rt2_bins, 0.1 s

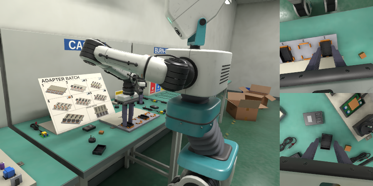R 612 -392 822, 0 0 -100, 67 -74 0, 56. L 385 52 832, 0 0 -100, 0 100 0, 38. Base. Camera -201 782 1227, 56 -80 -23, -81 -58 5

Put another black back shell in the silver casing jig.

0 128 128 128 128 128 128 143 128 128 128 128 128 128 186 128 128 128
